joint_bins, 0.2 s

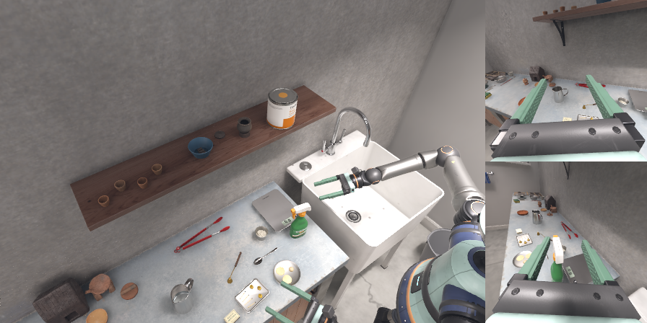R joints 90 72 -111 106 69 6 -166, 563 -231 289, 77 59 -25, 61 -79 1, 64. L joints 6 64 -6 135 8 -46 -121, 518 300 387, 99 -8 -10, -8 -100 0, 80. Torso joints 430. Camera 413 689 1384, 34 -60 -72, -87 -49 -1

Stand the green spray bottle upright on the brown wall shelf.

145 124 103 123 110 140 149 203 128 128 128 128 128 128 128 255 128
